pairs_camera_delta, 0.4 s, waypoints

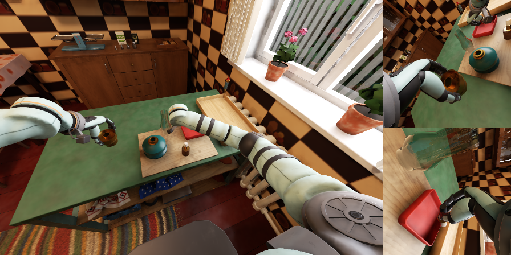R -16 -23 694, 42 50 76, -30 -72 63, 11, tips 12 27 105, 18 50 106, 3 51 105. L -311 31 468, -5 67 74, -18 72 -67, 51, tips 12 -7 105, 18 -71 105, 3 -70 105. Base. Camera 1326, 5 -67 -74

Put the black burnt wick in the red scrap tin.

R: position x=+0 y=+1 z=+1 rotation rx=-0.1 ry=+0.2 rz=+0.0 grip=-11 thumb thumb_x=+1 thumb_y=+15 thumb_z=-5 index index_x=-1 index_y=-9 index_z=-3 middle middle_x=+0 middle_y=-3 middle_z=-1 | L: position x=+0 y=+0 z=+0 grip=-15 thumb thumb_x=+1 thumb_y=-17 thumb_z=-1 index index_x=+0 index_y=+12 index_z=-1 middle middle_x=+0 middle_y=+6 middle_z=-1 | base forward=+0 left=+0 turn_left=+0.0
